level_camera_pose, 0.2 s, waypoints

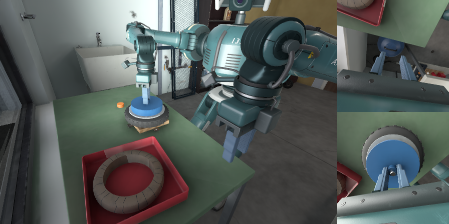R -79 307 607, -1 100 0, 12 0 99, 21. L 147 239 251, 1 100 0, 82 -1 57, 36. Base. Camera 412, 2 52 86, 100 -3 0
R480577402499600500512500599021 L537560313501600500582499557036 B500500500

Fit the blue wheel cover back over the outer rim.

R480577402500600500512500599035
